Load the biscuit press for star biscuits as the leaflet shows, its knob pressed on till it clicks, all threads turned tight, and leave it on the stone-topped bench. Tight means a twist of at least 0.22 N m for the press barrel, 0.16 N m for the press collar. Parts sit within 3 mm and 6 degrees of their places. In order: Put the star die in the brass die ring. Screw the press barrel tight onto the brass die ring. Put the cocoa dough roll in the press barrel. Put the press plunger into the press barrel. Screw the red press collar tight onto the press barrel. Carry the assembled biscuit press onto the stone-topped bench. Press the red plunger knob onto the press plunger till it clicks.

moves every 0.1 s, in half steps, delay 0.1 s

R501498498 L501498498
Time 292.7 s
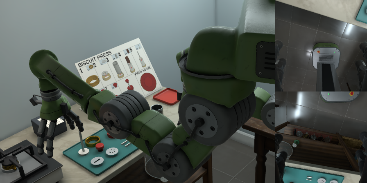C527 R528685526500600500449500414126t518426647i518574647m482574647r482426647e587650485 L423666498500600500551500586126t518574647i518426647m482426647r482574647e480620448

B501498499
B505492495
B511483490
B517474484
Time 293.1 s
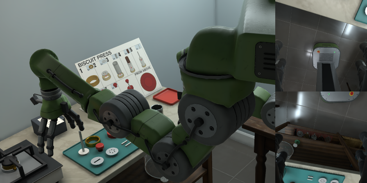C527 R529684528500600500448500415126t518426647i518574647m482574647r482426647e588650487 L423666500500600500552500586126t518574647i518426647m482426647r482574647e480620450

B521466479
B525459474
B529452471
L504498501 B532447468
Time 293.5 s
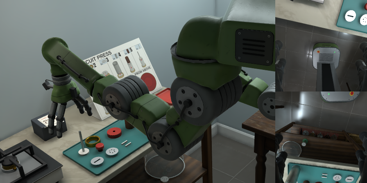C527 R534685549500600500443500418126t518426647i518574647m482574647r482426647e590650501 L427666528500600500557500582126t518574647i518426647m482426647r482574647e480620471

R504500498 B534443465
B536440463
B537438462
B537438463
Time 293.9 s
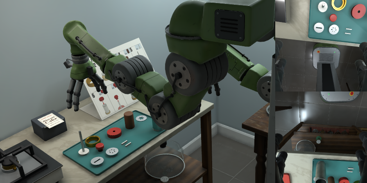C527 R546685579500600500435500424126t518426647i518574647m482574647r482426647e596650526 L437666569500600500565500576126t518574647i518426647m482426647r482574647e484620507

B536439463
B535441464
B533445466
B530450470
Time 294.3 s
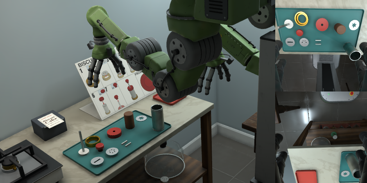C527 R562685611500600499427500432126t518426647i518574647m482574647r482426647e606650551 L453666613500600499573500569126t518574647i518426647m482426647r482574647e493620544

B526457474
B522464478
B518472482
B513479487
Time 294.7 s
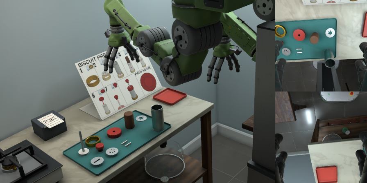C527 R575685631500600499422499437126t518426647i518574647m482574647r482426647e615650570 L466666641500600499577501563126t518574647i518426647m482426647r482574647e501620571

B507488493
hold
hold
hold
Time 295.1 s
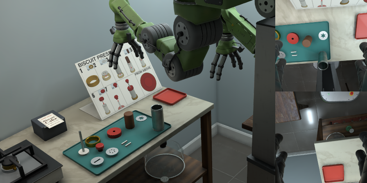C527 R578685636500600499421499438126t518426647i518574647m482574647r482426647e618650576 L469666648500600499579500562126t518574647i518426647m482426647r482574647e504620580

hold
hold
hold
E506501
